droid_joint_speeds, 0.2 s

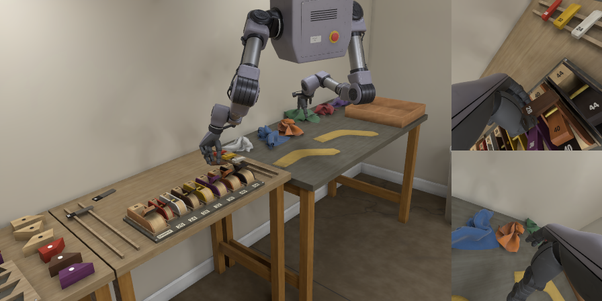R joints -29 -4 127 158 57 -161, 330 -195 1021, 7 -13 -99, 94 -32 11, 96, tips 15 -12 123, 26 105 124, 5 106 125, -16 106 122, -40 102 103. L joints -55 31 119 -1 -61 43, 93 431 966, -47 9 -88, -84 -36 41, 21, tips 17 -28 124, 22 -64 126, 5 -63 125, -12 -43 55, -28 -40 51. Torso joints 787. Base. Camera -1430 1008 1698, 85 -35 -39, -41 -91 -6

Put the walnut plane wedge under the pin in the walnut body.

[0.00, -0.01, 0.00, 0.00, 0.00, 0.00, 0.00, 0.000, 0.000, 0.000, 0.000, 0.000, 0.000, 0.000, 0.000, 0.000, 0.000, 0.000, 0.000, 0.000, 0.000, 0.000, 0.05, 0.02, -0.13, -0.18, -0.53, 0.48, 0.93, -0.006, 0.000, 0.005, 0.000, 0.000, 0.000, 0.000, 0.000, 0.000, 0.000, 0.000, 0.000, 0.000, 0.000, 0.000, 0.000, 0.000, 0.000, 0.00]
